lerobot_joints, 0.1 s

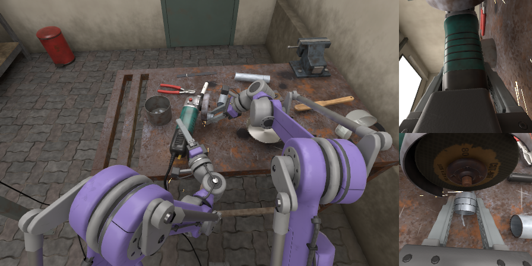R joints 6 32 114 46 76 95, 584 -83 18, 22 66 -71, 94 -34 -2, 36. L joints -36 27 154 -100 60 7, 483 33 86, 92 39 1, 0 3 -100, 59. Torso joints 279. Camera 31 -5 665, 59 -4 -80, -7 -100 0
{"right_j1.pos": 6.4, "right_j2.pos": 32.3, "right_j3.pos": 114.0, "right_j4.pos": 45.9, "right_j5.pos": 75.9, "right_j6.pos": 94.8, "right_grip.pos": 44, "left_j1.pos": -36.4, "left_j2.pos": 27.4, "left_j3.pos": 154.1, "left_j4.pos": -99.6, "left_j5.pos": 59.7, "left_j6.pos": 6.5, "left_grip.pos": 74, "t1.pos": 279.4}

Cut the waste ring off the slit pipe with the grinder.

{"right_j1.pos": 6.2, "right_j2.pos": 32.7, "right_j3.pos": 114.5, "right_j4.pos": 45.4, "right_j5.pos": 75.3, "right_j6.pos": 94.9, "right_grip.pos": 1, "left_j1.pos": -36.5, "left_j2.pos": 26.2, "left_j3.pos": 153.1, "left_j4.pos": -100.1, "left_j5.pos": 59.7, "left_j6.pos": 7.4, "left_grip.pos": 63, "t1.pos": 279.5}
